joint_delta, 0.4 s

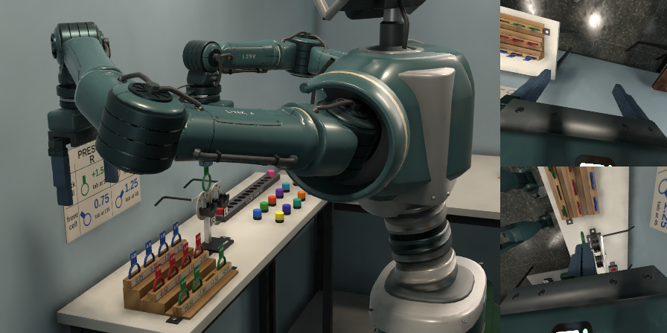R joints 96 37 -87 108 -83 95 -19, 423 -122 225, 0 1 -100, 100 0 0, 1. L joints 114 63 -96 108 -74 101 -133, 411 296 294, 0 0 -100, 0 100 0, 110. Torso joints 450. Base. Camera -221 1181 614, 37 -89 -27, -92 -38 -2

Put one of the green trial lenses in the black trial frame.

R482567495466476499397499 L500500500500500500499500
